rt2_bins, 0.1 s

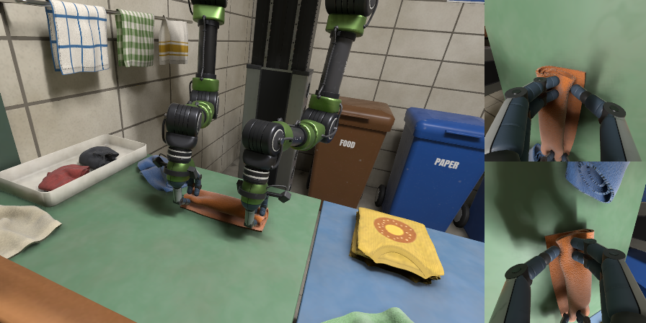R 430 -86 836, -41 0 -91, -91 0 41, 17, tips 0 -17 145, 12 17 146, -12 17 146. L 429 116 834, -41 0 -91, 91 0 -41, 17, tips 0 17 145, 12 -17 146, -12 -17 146. Base. Camera 1011 264 1273, -86 -29 -43, -36 93 8

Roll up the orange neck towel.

0 128 128 133 129 115 128 218 128 128 128 128 126 129 128 128 128 128 128 133 127 115 128 216 128 128 128 128 128 128 128 128 128 128 128 128
